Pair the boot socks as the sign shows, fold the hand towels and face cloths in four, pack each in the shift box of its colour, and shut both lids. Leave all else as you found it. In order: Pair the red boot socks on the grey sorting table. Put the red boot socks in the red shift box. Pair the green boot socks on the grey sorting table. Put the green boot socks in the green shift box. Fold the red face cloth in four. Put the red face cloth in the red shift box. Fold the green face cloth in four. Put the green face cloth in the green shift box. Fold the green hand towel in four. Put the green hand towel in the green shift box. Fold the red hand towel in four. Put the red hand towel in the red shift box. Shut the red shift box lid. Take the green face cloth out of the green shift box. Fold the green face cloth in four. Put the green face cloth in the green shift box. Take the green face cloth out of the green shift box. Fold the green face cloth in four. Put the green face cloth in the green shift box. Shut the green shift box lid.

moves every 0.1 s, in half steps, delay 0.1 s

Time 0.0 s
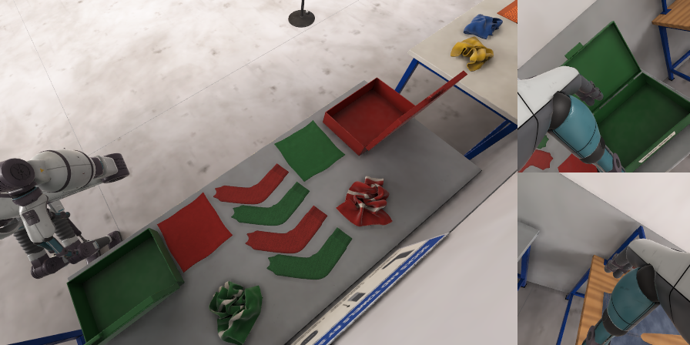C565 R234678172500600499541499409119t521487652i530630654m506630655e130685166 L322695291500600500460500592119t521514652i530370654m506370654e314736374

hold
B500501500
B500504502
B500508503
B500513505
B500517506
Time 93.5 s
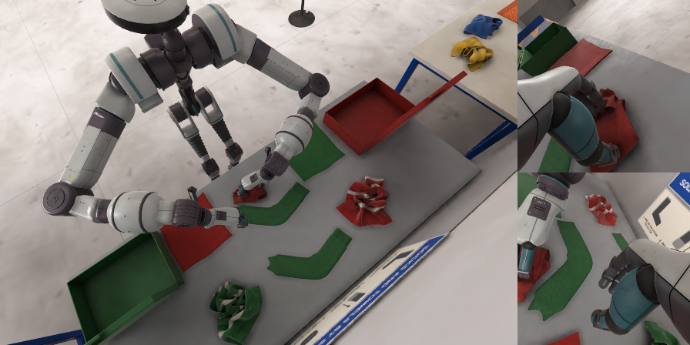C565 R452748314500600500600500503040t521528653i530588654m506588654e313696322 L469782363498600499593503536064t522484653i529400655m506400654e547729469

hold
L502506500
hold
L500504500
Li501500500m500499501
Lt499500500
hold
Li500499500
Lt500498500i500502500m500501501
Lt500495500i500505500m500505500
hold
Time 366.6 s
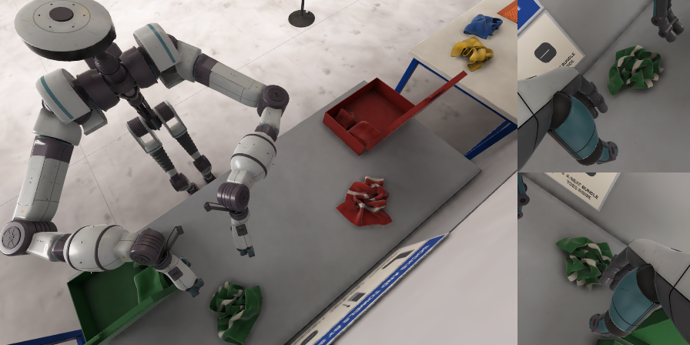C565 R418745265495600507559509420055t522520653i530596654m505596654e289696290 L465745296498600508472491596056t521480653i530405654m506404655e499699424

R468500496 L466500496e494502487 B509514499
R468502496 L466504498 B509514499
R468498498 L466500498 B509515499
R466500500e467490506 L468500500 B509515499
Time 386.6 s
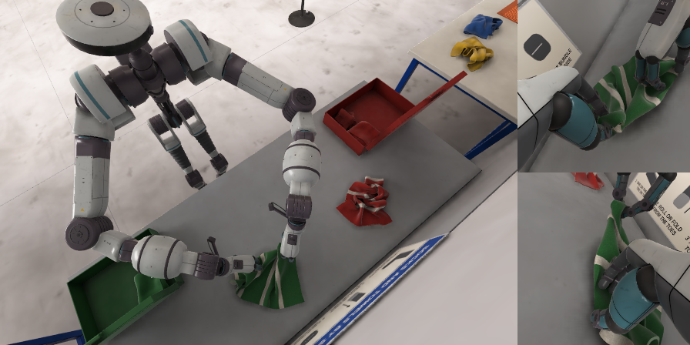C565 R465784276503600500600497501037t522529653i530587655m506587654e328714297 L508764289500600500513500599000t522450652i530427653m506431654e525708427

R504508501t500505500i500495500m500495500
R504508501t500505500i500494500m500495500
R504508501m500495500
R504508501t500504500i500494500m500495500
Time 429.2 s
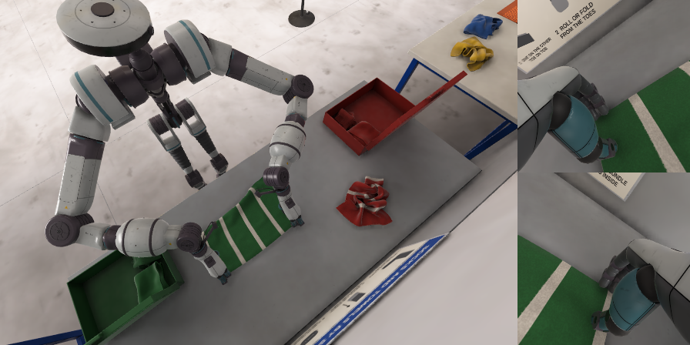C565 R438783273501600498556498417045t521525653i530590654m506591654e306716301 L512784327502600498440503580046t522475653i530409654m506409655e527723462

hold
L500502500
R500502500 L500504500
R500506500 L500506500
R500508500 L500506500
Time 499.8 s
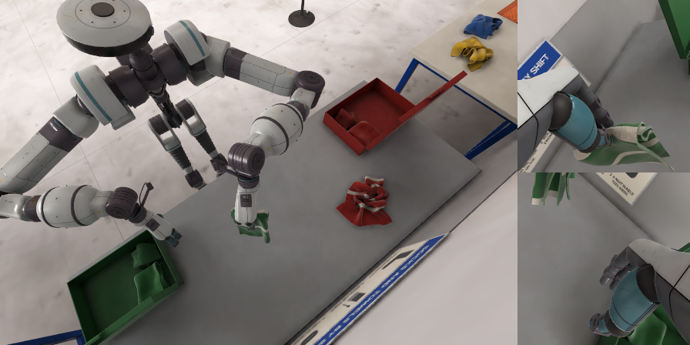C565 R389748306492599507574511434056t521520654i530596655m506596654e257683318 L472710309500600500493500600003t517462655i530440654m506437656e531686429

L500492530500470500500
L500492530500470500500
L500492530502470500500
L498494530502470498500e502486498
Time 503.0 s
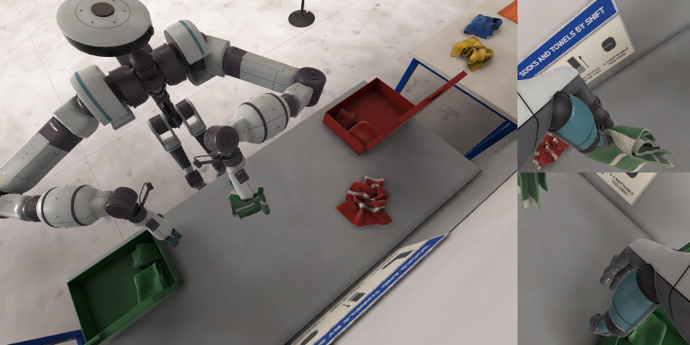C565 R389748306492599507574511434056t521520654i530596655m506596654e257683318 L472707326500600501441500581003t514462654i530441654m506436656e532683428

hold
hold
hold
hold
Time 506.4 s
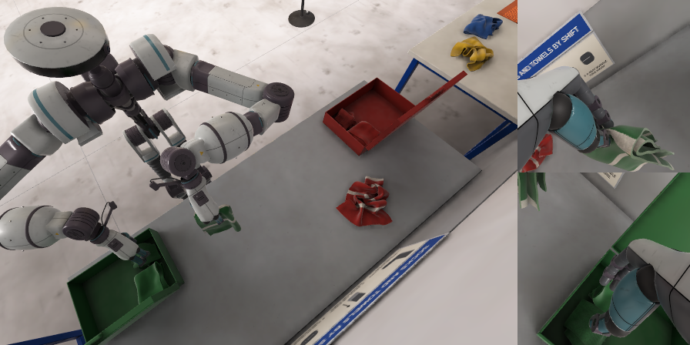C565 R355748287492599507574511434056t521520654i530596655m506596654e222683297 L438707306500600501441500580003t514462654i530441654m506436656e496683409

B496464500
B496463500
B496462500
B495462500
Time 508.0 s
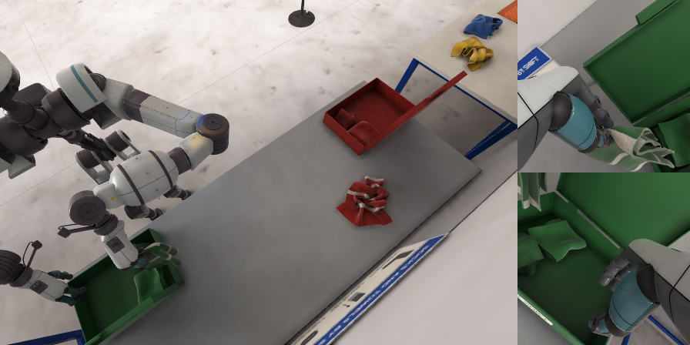C565 R296748253492599507574511434056t521520654i530596655m506596654e163683263 L379707273500600501440500580003t514462654i530441654m506436656e437683375

B496460500
B496461500
B495462500
B495462501
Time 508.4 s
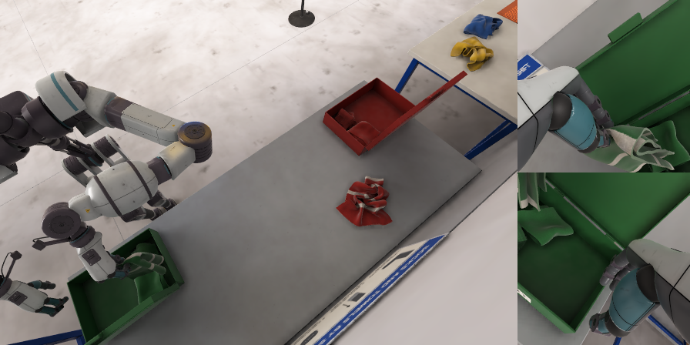C565 R280748243492599507574511434056t521520654i530596655m506596654e148683254 L363707263500600501440500580003t514462654i530441654m506436656e422683367

B496463500
B496464500
B496465500
B496466501
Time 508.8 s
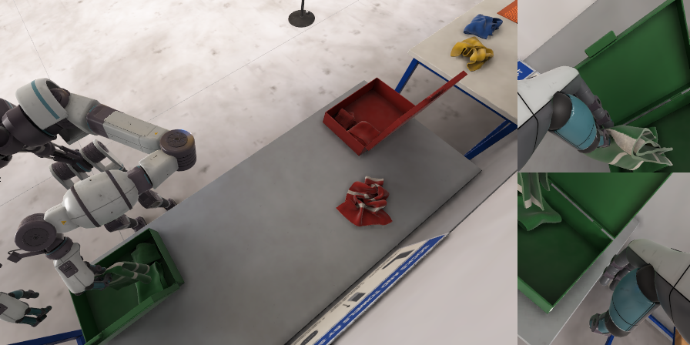C565 R268748236492599507574511434056t521520654i530596655m506596654e135683246 L351707257500600501440500580003t514462654i530441654m506436656e408683359

B497468501
B497469500
B497471500
B497472500
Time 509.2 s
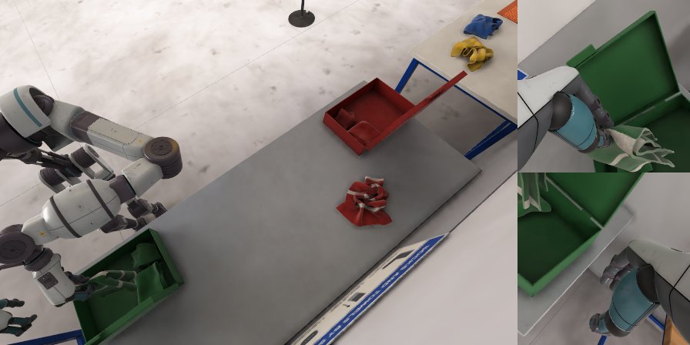C565 R256748229492599507575511434056t521520654i530596655m506596654e123683239 L339707250500600501440500580003t514462654i530441654m506436656e397683352

B497473500
B497475500
B497477500
B497478500
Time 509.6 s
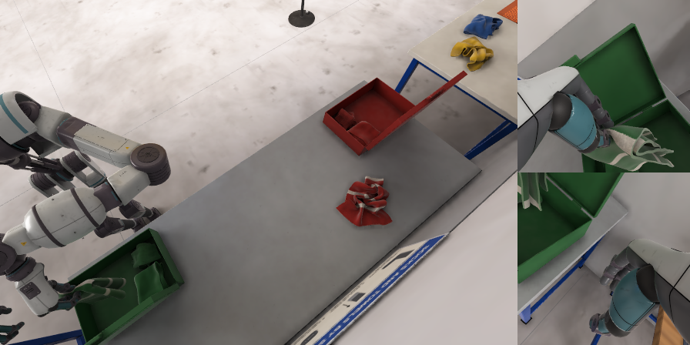C565 R246748223492599507575511434056t521520654i530596655m506596654e114683234 L329707244500600501440500580003t514462654i530441654m506436656e387683347

B498480500
B498482501
B498484501
B498486500
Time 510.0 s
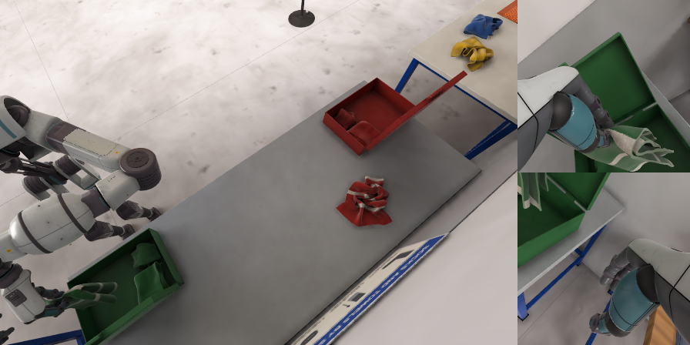C565 R239748219492599507575511434056t521520654i530596655m506596654e107683230 L322707240500600501440500580003t514462654i530441654m506436656e380683343

B499488500
B499490500
B499491500
B499493500
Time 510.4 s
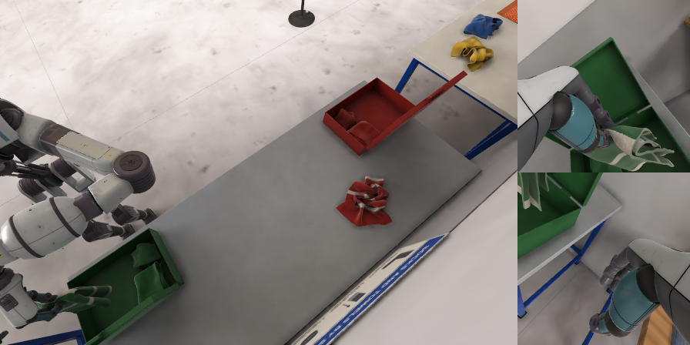C565 R235748217492599507575511434056t521520654i530596655m506596654e103683227 L318707237500600501440500580003t514462654i530441654m506436656e376683341

B500496500
B500498500
hold
hold
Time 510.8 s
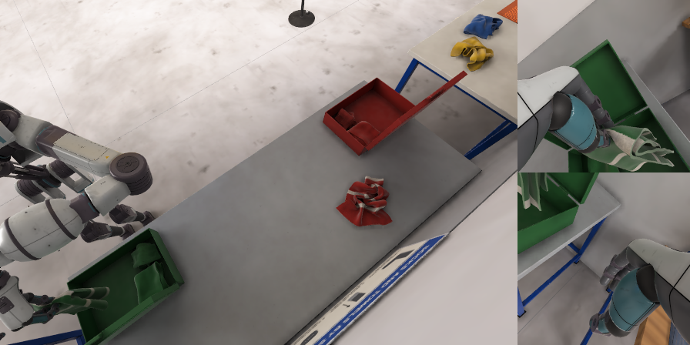C565 R234748216492599507575511434056t521520654i530596655m506596654e102683227 L316707237500600501440500580003t514462654i530441654m506436656e375683340

hold
hold
hold
hold
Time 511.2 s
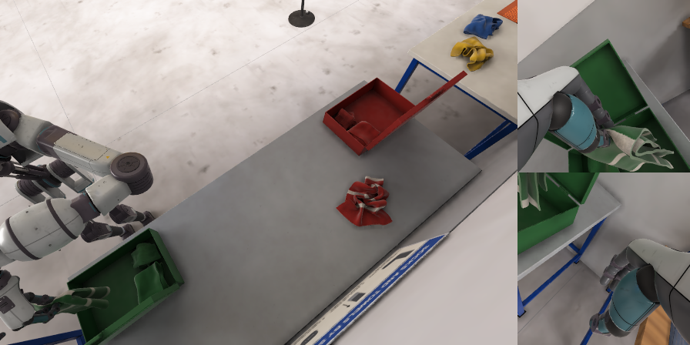C565 R234748216492599507575511434056t521520654i530596655m506596654e102683227 L316707237500600501440500580003t514462654i530441654m506436656e375683340

hold
hold
hold
hold
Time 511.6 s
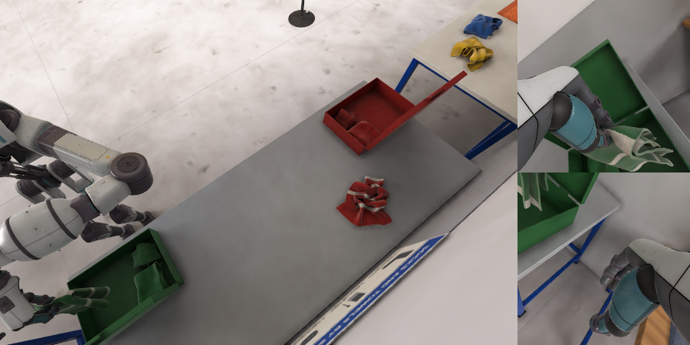C565 R234748216492599507575511434056t521520654i530596655m506596654e102683227 L316707237500600501440500580003t514462654i530441654m506436656e375683340

hold
hold
hold
hold
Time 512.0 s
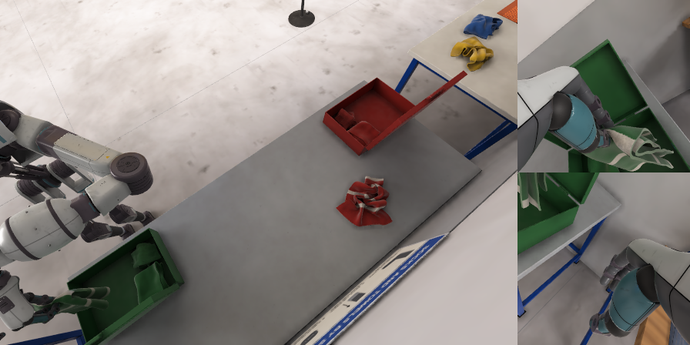C565 R234748216492599507575511434056t521520654i530596655m506596654e102683227 L316707237500600501440500580003t514462654i530441654m506436656e375683340

hold
L504504497496500497500
L509512493491500493500
L513520490485500490500
L518524484483500488500
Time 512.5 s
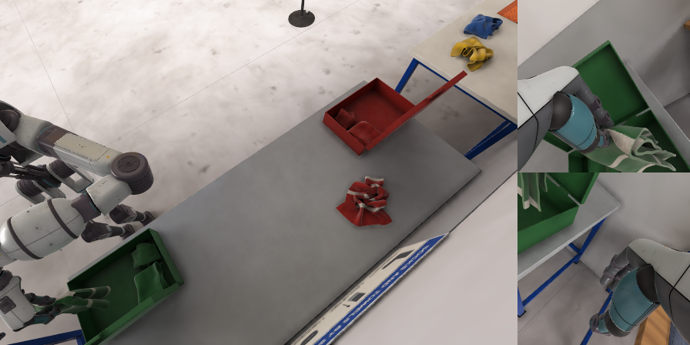C565 R234748216492599507575511434056t521520654i530596655m506596654e102683227 L318709235504600496440505580003t514461654i530441654m506436656e376685342

L520526483481502487500
L521528481479502487500
L521530481479500487500
L521530477481500487500
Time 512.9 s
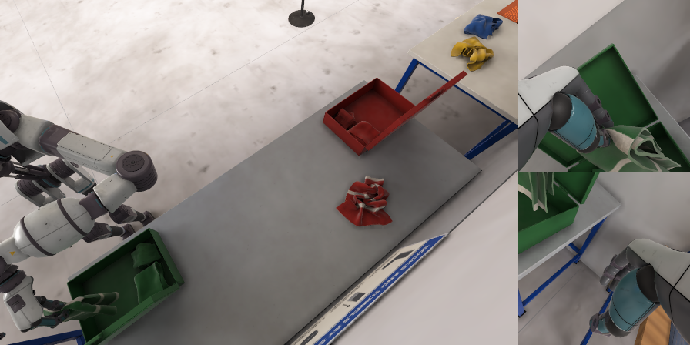C565 R234748216492599507575511434056t521520654i530596655m506596654e102683227 L323714231513598483442521579003t514461654i530441654m506436657e376690346

L522528473483500488500e500520512
L524528471483500488500e499518510
L524530471483500488500e498522512
L522532475483500488500e497528510
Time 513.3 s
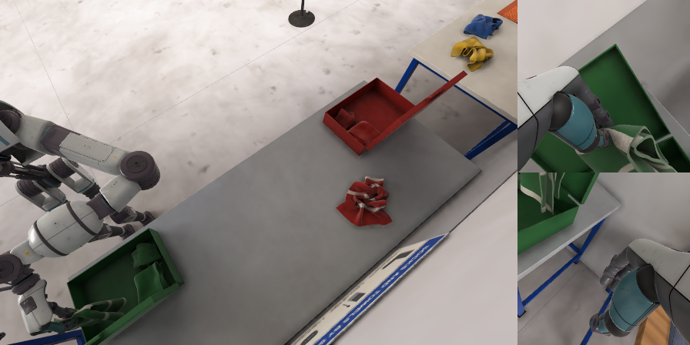C565 R234748216492599507575511434056t521520654i530596655m506596654e102683227 L328720224521593472444536575003t514461654i530440654m506435657e376694348

L515534482485500490500e497528510
L510534487489500492500e497526510
L505526493493500495500e497518508
L502520498e499514506
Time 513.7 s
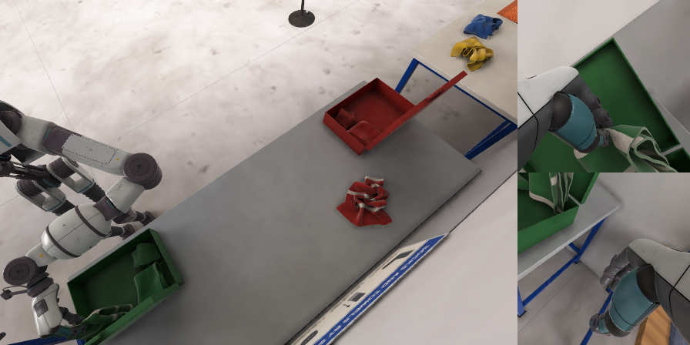C565 R234748216492599507575511434056t521520654i530596655m506596654e102683227 L331727220527589464447545572003t514461654i530440654m506435657e375699349

L500512500e499508504
L500504500498500500500e500502502
hold
hold
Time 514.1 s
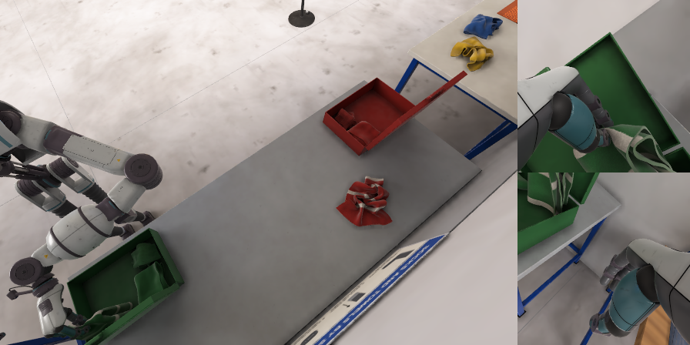C565 R234748216492599507575511434056t521520654i530596655m506596654e102683227 L331729220528588462447547571003t514460654i530440654m506435657e375700350

hold
hold
hold
hold
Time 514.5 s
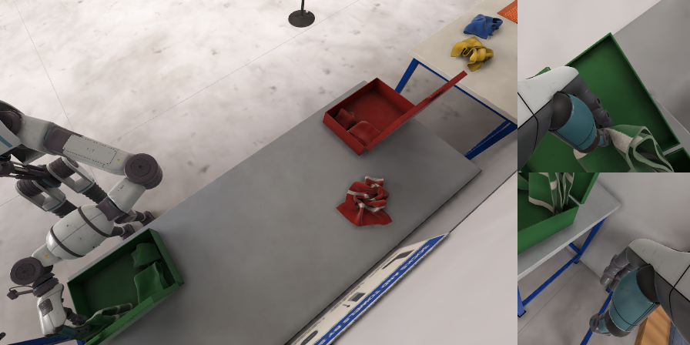C565 R234748216492599507575511434056t521520654i530596655m506596654e102683227 L331729220528588462447547571003t514460654i530440654m506435657e375700350

hold
hold
hold
hold
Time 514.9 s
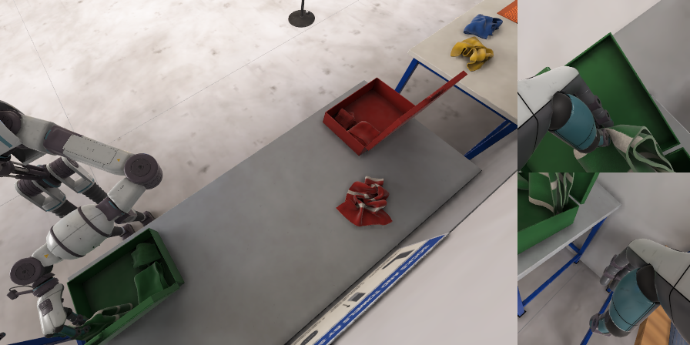C565 R234748216492599507575511434056t521520654i530596655m506596654e102683227 L331729220528588462447547571003t514460654i530440654m506435657e375700350

hold
hold
hold
hold
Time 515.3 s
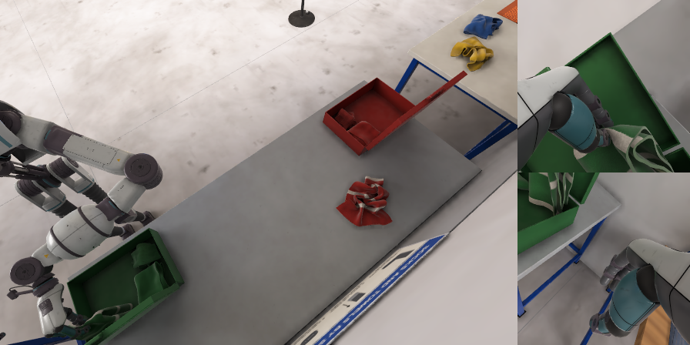C565 R234748216492599507575511434056t521520654i530596655m506596654e102683227 L331729220528588462447547571003t514460654i530440654m506435657e375700350

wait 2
L497506508
L492512515
L485518524
L478518531498500498500
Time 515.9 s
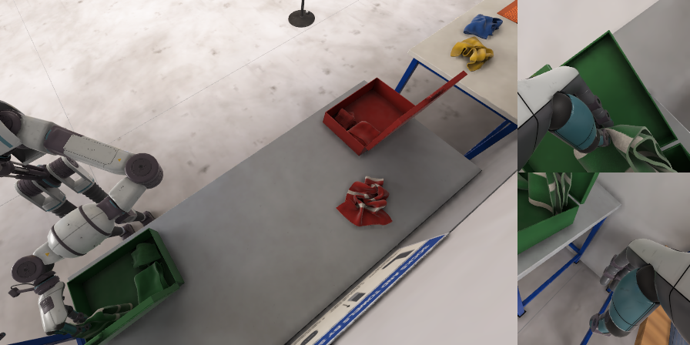C565 R234748216492599507575511434056t521520654i530596655m506596654e102683227 L329732224528588462447547571003t514460654i530440654m506435657e375702352

L475516533
L475516533e501508510
L476520531502500500500
L478522529
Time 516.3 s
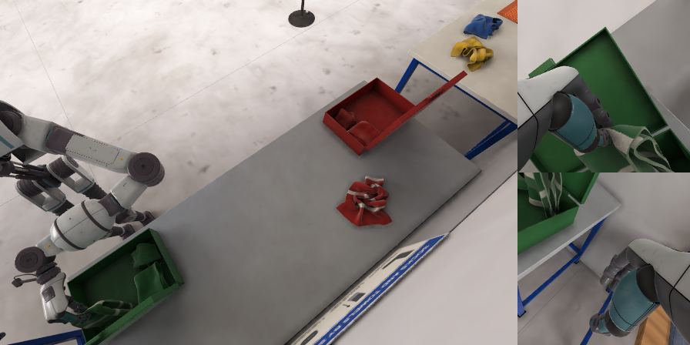C565 R234748216492599507575511434056t521520654i530596655m506596654e102683227 L324735230528588462448547571003t514460654i530440654m506435657e375704354

L478526529504500503500
L480528528
L480530528504500503500
L482532526e499510508
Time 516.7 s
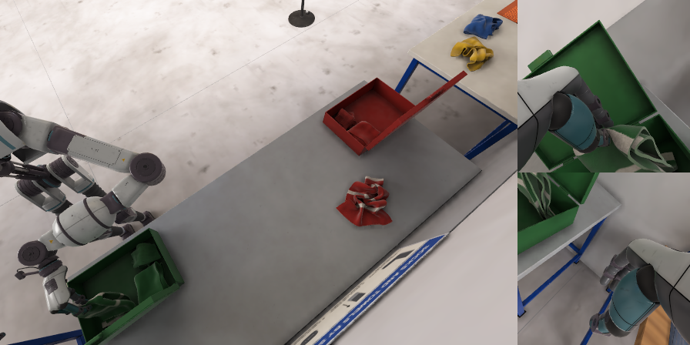C565 R234748216492599507575511434056t521520654i530596655m506596654e102683227 L320741236527589464447545572003t514461654i530440654m506435657e374708356

L483532524504500503500
L483532524504500503500
L483534524504500503500
L483534522504500503500
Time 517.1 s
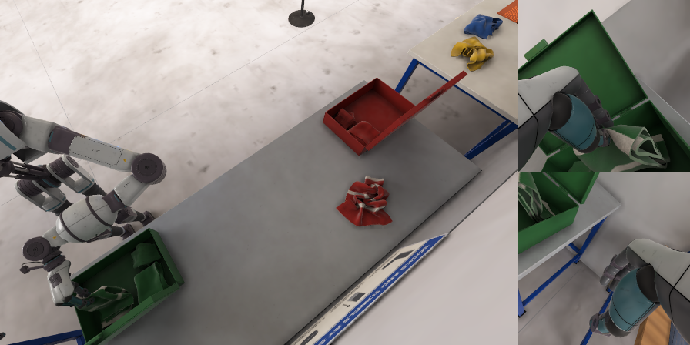C565 R234748216492599507575511434056t521520654i530596655m506596654e102683227 L316748242525591466446542573003t514461654i530440654m506435657e373711358

L485534522504500503500
L485534522504500503500e497512508
L485536522504500503500
L483536520504500503500
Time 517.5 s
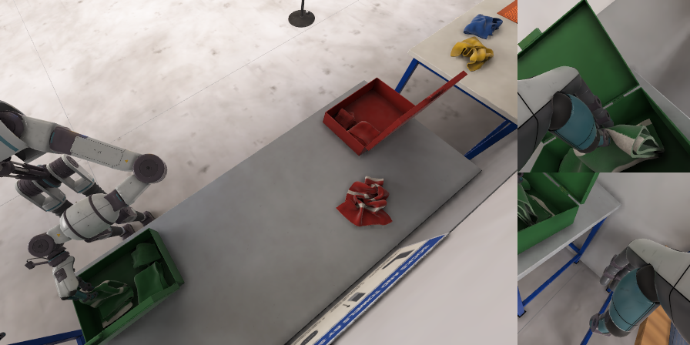C565 R234748216492599507575511434056t521520654i530596655m506596654e102683227 L312757247523592469445539574003t514461654i530440654m506435657e372715360

L483538520506500503500
L485536520506500503500
L485536520505500505500e497512510
L485534520505500505500e497510508
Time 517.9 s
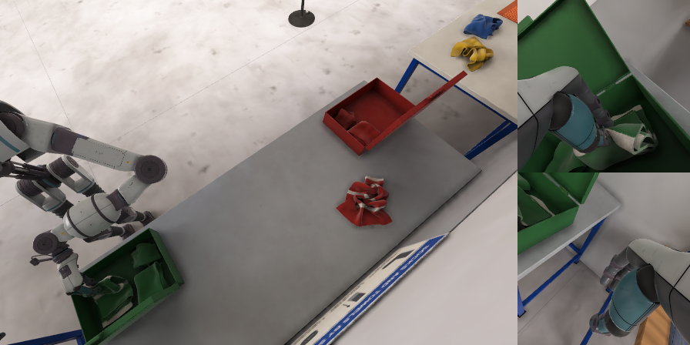C565 R234748216492599507575511434056t521520654i530596655m506596654e102683227 L309764251521594472445535576003t514461654i530440654m506435657e371719362

L487532519506500503500e497512508
L490530517504500503500e495512507
L492522511504500503500
L495514507
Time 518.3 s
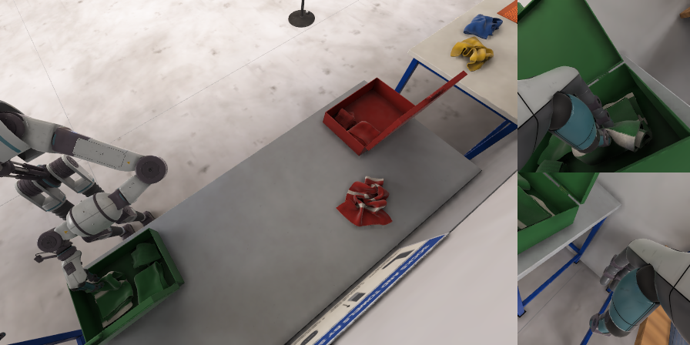C565 R234748216492599507575511434056t521520654i530596655m506596654e102683227 L307770255519595475444532577003t514461654i530441654m506435657e370721363

hold
L498502500
hold
hold
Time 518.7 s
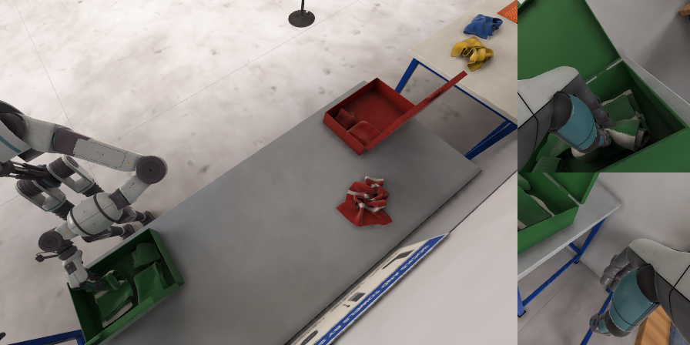C565 R234748216492599507575511434056t521520654i530596655m506596654e102683227 L306771255519595475444531577003t514461654i530441654m506435657e370722363

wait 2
L500504502502500502500
L497506504
L495508505504500503500
L495510505503500504500
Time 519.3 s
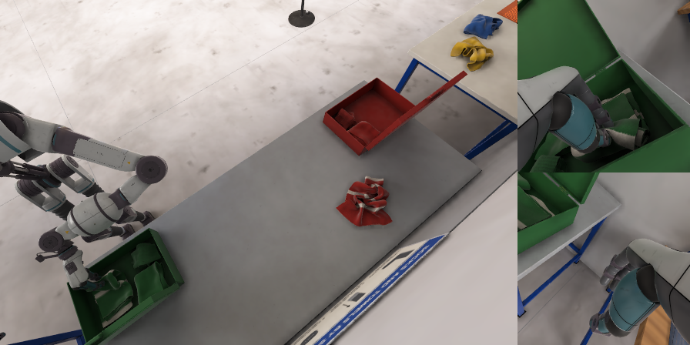C565 R234748216492599507575511434056t521520654i530596655m506596654e102683227 L305772256518596477444529577003t514461654i530441654m506435657e370722364

L495510505503500504500
L497508506504500503500
L496508503504500503500
L496508503504498503500
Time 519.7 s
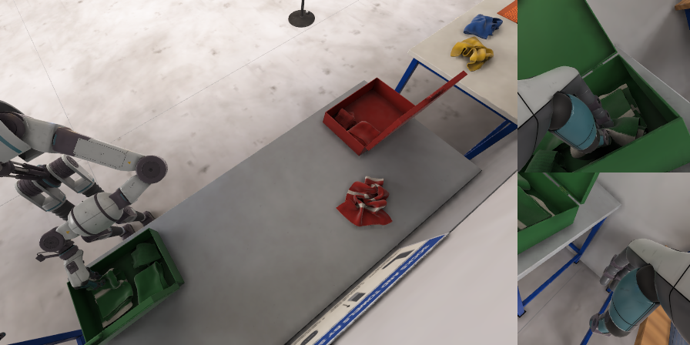C565 R234748216492599507575511434056t521520654i530596655m506596654e102683227 L305774257515597479443526578003t514461654i530441654m506436657e369723364

L495510505504498503500
L497510506504500503500
L497510504504500503500
L497508504504500503500
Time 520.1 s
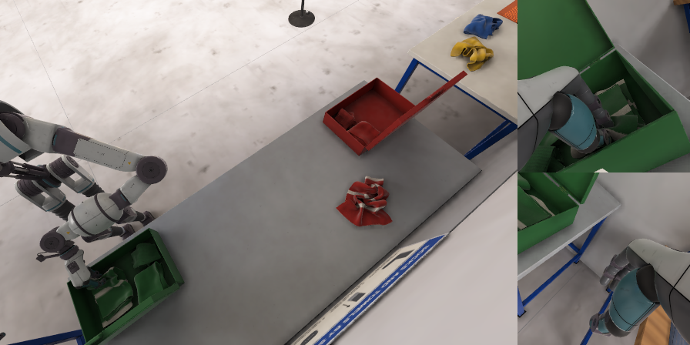C565 R234748216492599507575511434056t521520654i530596655m506596654e102683227 L304776258514597481442523578002t514461654i530441654m506436657e369724364

L497510506503500504500e502496498
L497510506503500504500
L500500500500500500500
L500498498500500498500
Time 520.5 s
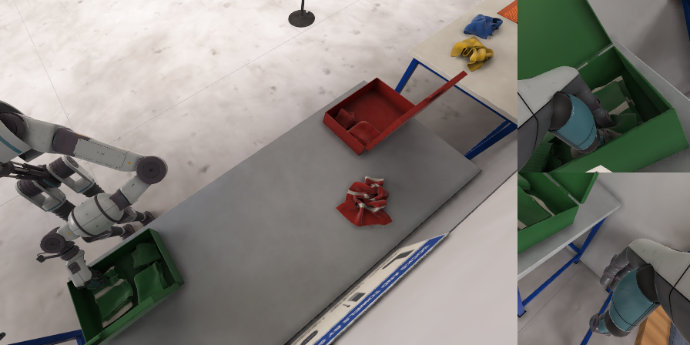C565 R234748216492599507575511434056t521520654i530596655m506596654e102683227 L303777258511598484441520579002t514461654i530441654m506436657e369723364

L500498500
hold
L500500500498500500500
hold
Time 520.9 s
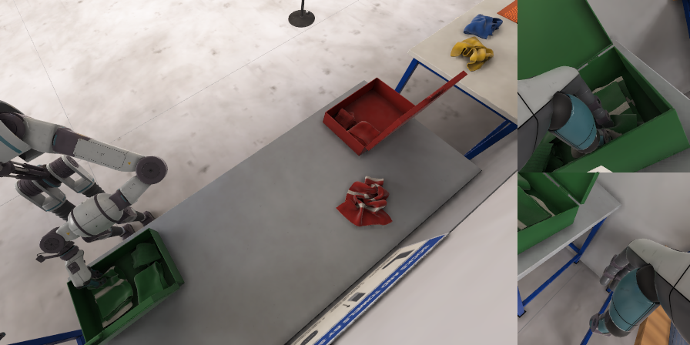C565 R234748216492599507575511434056t521520654i530596655m506596654e102683227 L303777258512598483442521578002t514461654i530441654m506436657e369723364

hold
L504498497506502503500t510462486i499518491m501514492
L507496493509502505500t509473491i500505497m500504495
L507490491509500507500t507494498i500487501m499489498
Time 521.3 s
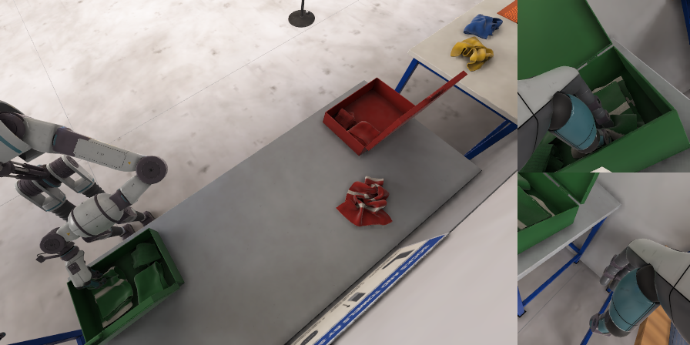C565 R234748216492599507575511434056t521520654i530596655m506596654e102683227 L304776258510598486442517580003t515461654i529440654m507435656e370722363

L505484491507500507500t507508499i500478501m499480498
L505480493507500505500t507513500i499477500m500481499
L505480495505500505500t505515500i500480499m500485499
L503478494506500503500t501507500i500491499m500495500
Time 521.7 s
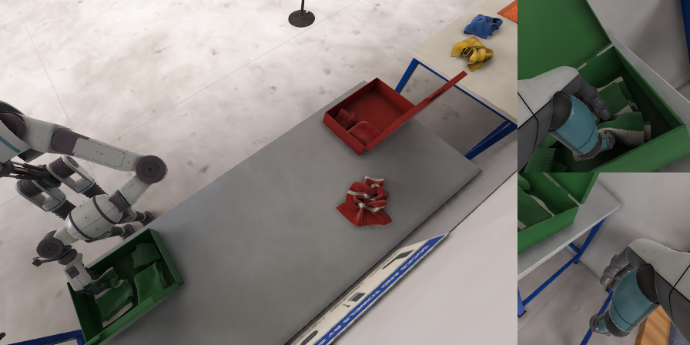C565 R234748216492599507575511434056t521520654i530596655m506596654e102683227 L305773256506599491441511580036t522470653i529415655m506414654e371719362

L503478496506500503500t500501500i500499500
L503480496504500503500t499498500m500502500
L504480497504500503500
L503482496504500503500m500501500
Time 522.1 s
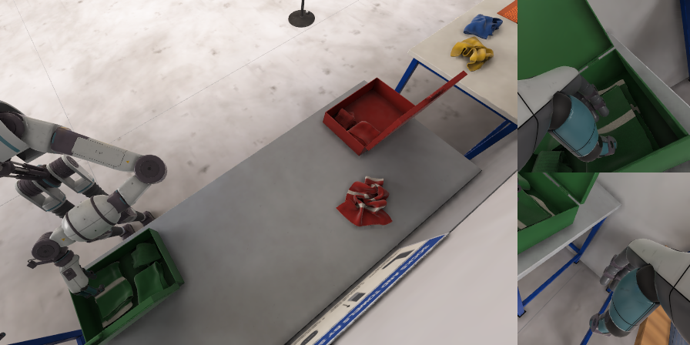C565 R234748216492599507575511434056t521520654i530596655m506596654e102683227 L305768256504600494441507581037t522471653i529413655m506413654e372717361

L503484496504500503500
L500490498
L500492498
L500496500
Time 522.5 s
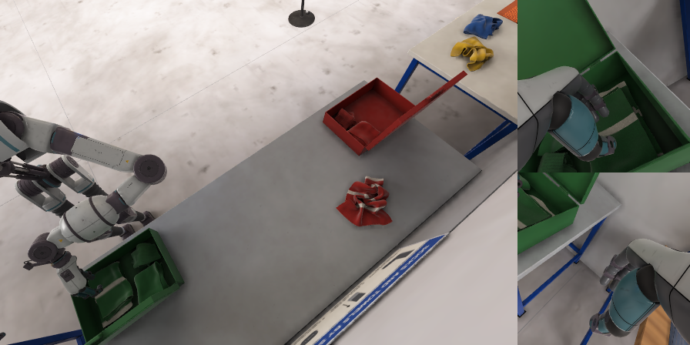C565 R234748216492599507575511434056t521520654i530596655m506596654e102683227 L306766255503600496441505581037t522471653i529414655m506414654e372716360

hold
hold
hold
L504488499502500502500
L506474497
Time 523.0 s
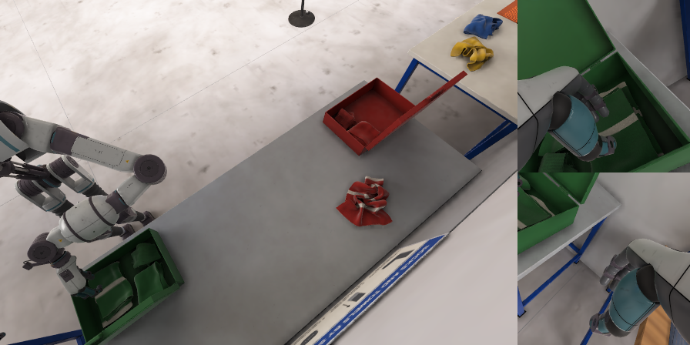C565 R234748216492599507575511434056t521520654i530596655m506596654e102683227 L306765255502600496441504581037t522471653i529414655m506414654e372715360

L511460495502500502500e509472495
L511452495504500503500e511466493
L513446496e509466491
L513448496504500503500
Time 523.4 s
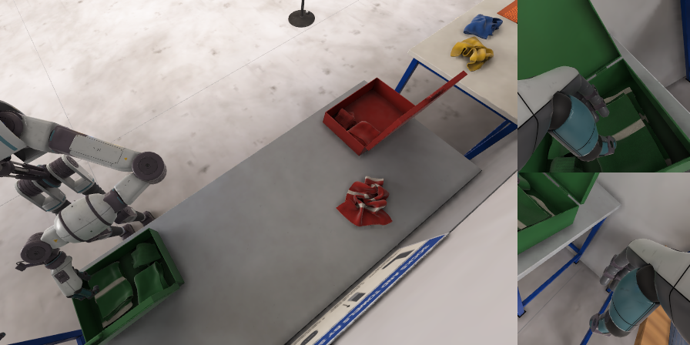C565 R234748216492599507575511434056t521520654i530596655m506596654e102683227 L308755254501600498441502581037t522471653i529414655m506414654e374709359

L513452496
L511458493
L507470495502500500500
L504478497
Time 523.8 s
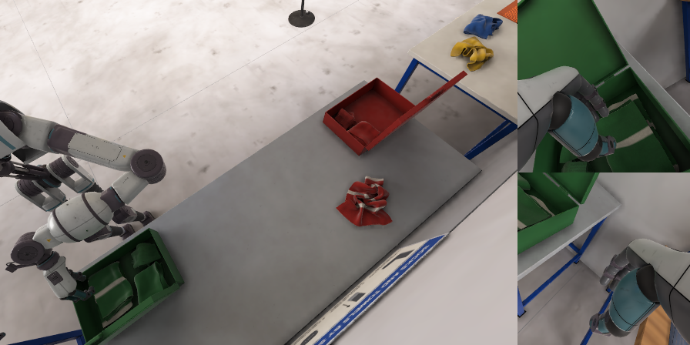C565 R234748216492599507575511434056t521520654i530596655m506596654e102683227 L310746253500600499441500581037t522471653i529414655m506414654e376705358

L502488498502498500500
hold
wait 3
B500501500
B500503500
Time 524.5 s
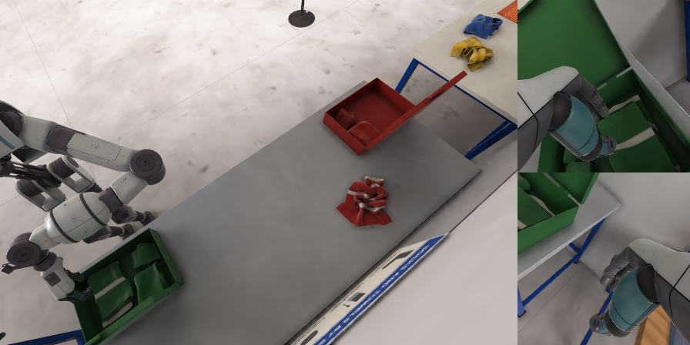C565 R234748216492599507575511434056t521520654i530596655m506596654e102683227 L311745253500600500440500580037t522471653i529414655m506414654e376704357

B500505500
B501506500
B501508500
L502500500 B501510500
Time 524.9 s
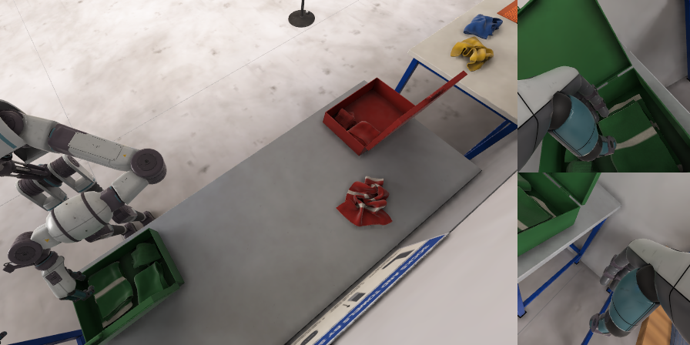C565 R236748217492599507575511434056t521520654i530596655m506596654e104683228 L313745255500600500440500580037t522471653i529414655m506414654e378704358

B501511500
B501512500
B501514500
B501515500
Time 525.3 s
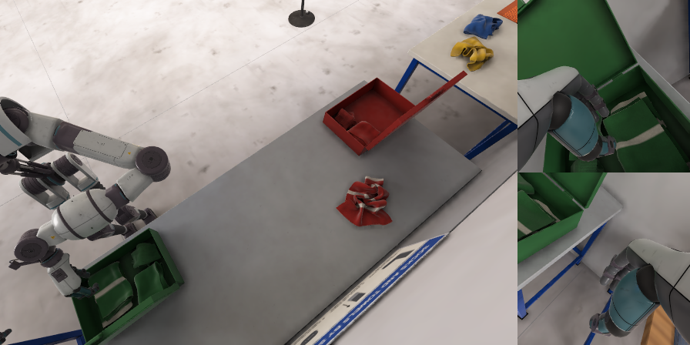C565 R240748220492599507575511434056t521520654i530596655m506596654e109683231 L317744257500600500440500580037t522471653i529414655m506414654e382704361

B501516500
B501518500
B502520500
B502521500
